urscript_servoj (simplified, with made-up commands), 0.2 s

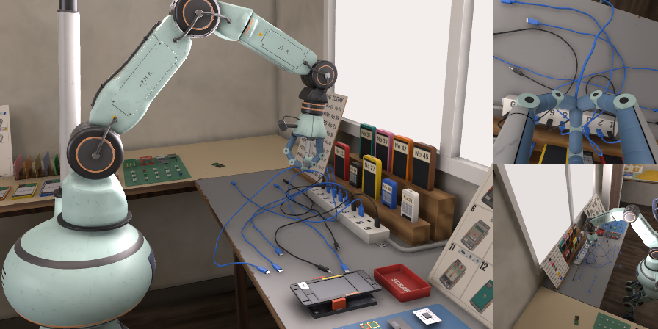R joints 4 28 87 -1 69 -73, 485 -36 153, -20 -1 -98, 35 94 -8, 1, tips 0 -7 132, 7 6 133, -8 5 129. Torso joints 277. Base. Camera -63 -1049 515, 34 89 -29, 93 -37 -4
servoj([0.0640, 0.4904, 1.5161, -0.0109, 1.2011, -1.2687])
rq_move(253)
set_thumb([0.000, -0.007, 0.132])
set_index([0.007, 0.006, 0.133])
set_middle([-0.008, 0.005, 0.129])
set_torso([0.277])
set_base([0.000, 0.000, 0.0000])

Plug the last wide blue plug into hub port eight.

servoj([0.1540, 0.5496, 1.4255, -0.0148, 1.2717, -1.2234])
rq_move(255)
set_thumb([0.000, -0.003, 0.129])
set_index([0.001, 0.001, 0.127])
set_middle([-0.006, 0.004, 0.128])
